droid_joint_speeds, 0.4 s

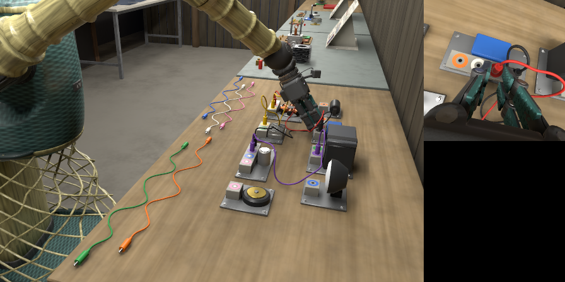R joints 124 6 33 82 -81 -41 82, 971 -43 49, 54 -13 -83, -22 -98 1, 22. Torso joints 489. Base. Camera 755 -1140 501, -8 89 -44, 100 10 0

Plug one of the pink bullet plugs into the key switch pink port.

[0.15, 0.07, 0.12, 0.06, 0.18, -0.18, -0.31, 0.74, 0.002, 0.000, 0.000, 0.000]
